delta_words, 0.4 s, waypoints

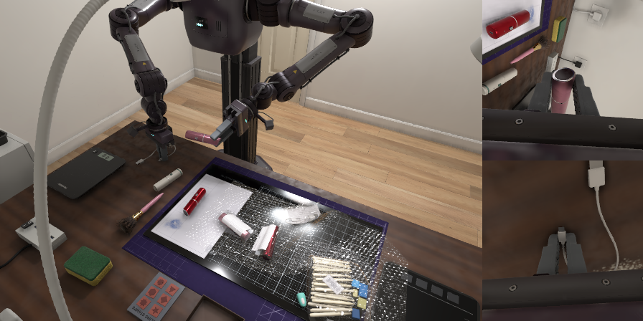R -274 704 880, 0 100 0, -69 0 72, 9. L -68 529 744, -66 33 -67, -7 -92 -39, 26. Camera 716, 1 63 77, 100 -1 0

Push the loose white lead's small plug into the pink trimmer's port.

R up 8 tipaway 0 close 9 L left 1 near 1 tipaway 0 close 25
